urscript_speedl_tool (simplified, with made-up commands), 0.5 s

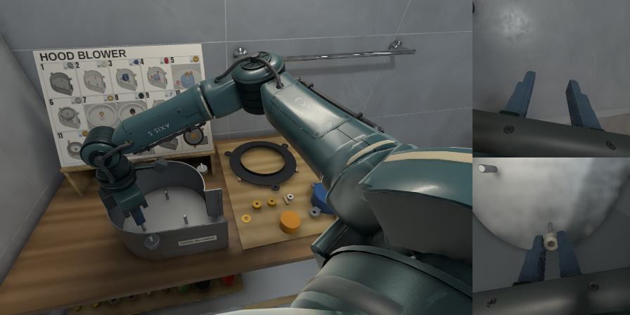R -239 440 304, 0 100 0, 65 0 -76, 16. L -179 917 -458, 34 90 -27, 2 -29 -96, 41. Base. Head -40 40. Camera 1312, 0 64 77, 100 0 0

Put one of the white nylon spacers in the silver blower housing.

right: speedl(in_tool([0.002, -0.003, 0.023, 0.00, 0.00, 0.00]), a=5)
right: rq_move(237)
left: speedl(in_tool([0.000, 0.000, 0.000, 0.00, 0.00, 0.00]), a=5)
left: rq_move(160)
set_base([0.000, 0.000, 0.000])
set_head([0.00, 0.00])
